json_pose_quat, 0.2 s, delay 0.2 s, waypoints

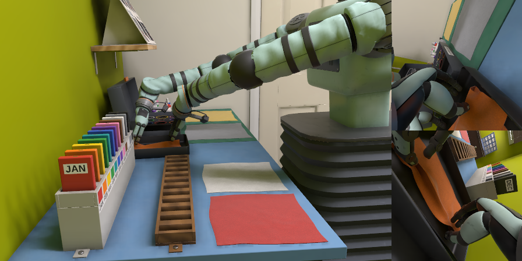R 650 -232 32, 37 -1 -93, 0 100 -1, 19, tips 13 24 105, 18 55 105, 3 55 105. L 518 -228 40, 40 -7 -92, 0 100 -8, 25, tips 13 -20 104, 18 -58 105, 4 -59 105. Base. Camera 487 886 345, -4 -97 -25, -100 5 -3
{"right": {"position": [0.650, -0.232, 0.032], "rotation": [0.190, 0.000, 0.982, -0.003], "gripper": 0.019, "thumb": [0.013, 0.024, 0.105], "index": [0.018, 0.055, 0.105], "middle": [0.003, 0.055, 0.105]}, "left": {"position": [0.518, -0.228, 0.040], "rotation": [0.203, -0.006, 0.979, -0.037], "gripper": 0.025, "thumb": [0.013, -0.020, 0.104], "index": [0.018, -0.058, 0.105], "middle": [0.004, -0.059, 0.105]}, "base": [0.000, 0.000, 0.000]}

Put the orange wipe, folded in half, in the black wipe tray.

{"right": {"position": [0.649, -0.239, 0.042], "rotation": [0.188, -0.001, 0.982, -0.003], "middle": [0.003, 0.056, 0.105]}, "left": {"position": [0.515, -0.218, 0.047], "rotation": [0.185, -0.023, 0.976, -0.113], "gripper": 0.036, "thumb": [0.012, -0.015, 0.104], "index": [0.018, -0.064, 0.105], "middle": [0.004, -0.064, 0.105]}, "base": [0.001, 0.000, 0.000]}
